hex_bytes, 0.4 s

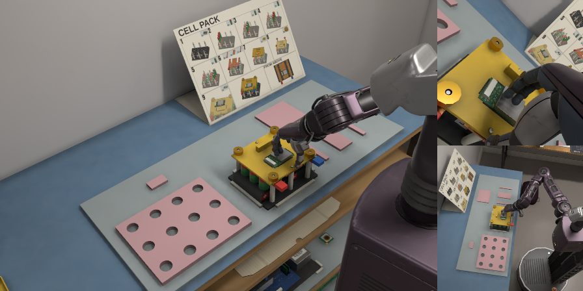R 134 734 815, -1 100 1, -64 -2 77, 48, tips 13 9 104, 20 70 105, 5 70 105, -8 34 55, -18 33 50. Base. Camera 1708, -3 65 76, 100 4 0

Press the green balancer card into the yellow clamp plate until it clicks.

6CC7C255D8127F78003F28017D880080082980080281C7F5800800800800800800800800800
